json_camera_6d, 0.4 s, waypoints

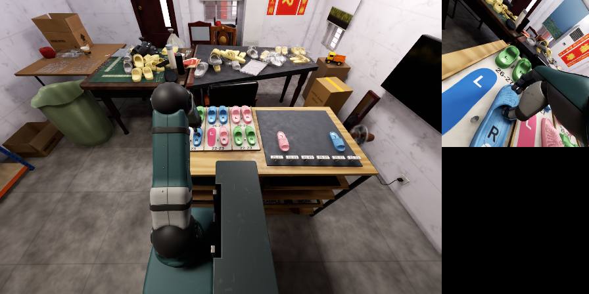R -150 -107 1000, 1 56 83, -4 -82 56, 47, tips 15 15 124, 21 77 126, 4 78 125. Base. Head -90 50. Camera 746, 0 -64 -77
{"arm": {"position": [-0.150, -0.107, 1.000], "rotation": [-0.999, 0.041, -0.015, -0.042, -0.825, 0.564], "gripper": 0.047, "thumb": [0.015, 0.015, 0.124], "index": [0.021, 0.077, 0.126], "middle": [0.004, 0.078, 0.125]}, "base": [0.000, 0.000, 0.000], "head": [-1.570, 0.872]}

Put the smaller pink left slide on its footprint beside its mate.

{"arm": {"position": [-0.148, -0.131, 0.963], "rotation": [-0.983, -0.182, 0.003, 0.141, -0.749, 0.647], "gripper": 0.067, "thumb": [0.015, 0.006, 0.124], "index": [0.021, 0.087, 0.125], "middle": [0.004, 0.088, 0.125]}, "base": [0.000, 0.000, -0.001], "head": [-1.569, 0.872]}
